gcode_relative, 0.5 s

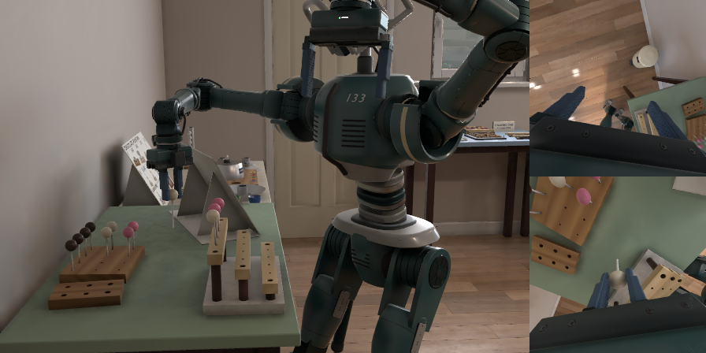R 420 -291 216, 1 2 -100, -99 -13 -1, 28. L 451 352 508, 20 8 -98, 42 -91 1, 110. Base. Camera 1102 1010 567, -59 -78 -21, -80 60 -2

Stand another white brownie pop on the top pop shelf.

T1 G91 G1 X-72.3 Y69.1 Z25.0 A0.9 B0.4 C1.5 S26.7
